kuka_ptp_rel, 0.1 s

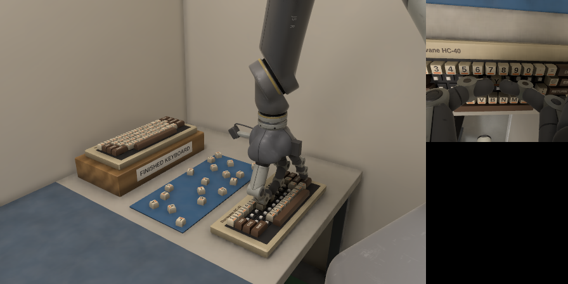R joints -3 34 -17 121 7 29 40, 512 -110 41, 3 -7 -100, 33 -94 7, 7, tips 0 -17 157, 30 113 166, 0 13 161, -30 113 166. Torso joints 812. Camera -16 405 497, 76 -51 -41, -56 -83 0

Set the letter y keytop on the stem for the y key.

GRIP(6.2)
SET_thumb({thumb_x 0.0, thumb_y -2.4, thumb_z 0.6})
SET_middle({middle_x 0.0, middle_y 1.6, middle_z 1.1})
